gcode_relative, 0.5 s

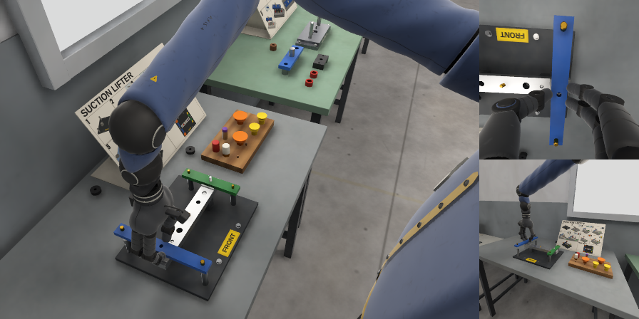R 610 211 116, 1 1 -100, -23 97 1, 24, tips 0 -24 176, 15 23 178, -15 23 178. Base. Camera 180 466 856, 43 -56 -71, -79 -61 0

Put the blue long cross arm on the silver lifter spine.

G91 G1 X0.0 Y-0.3 Z-19.2 A0.0 B0.0 C0.0 S9.1
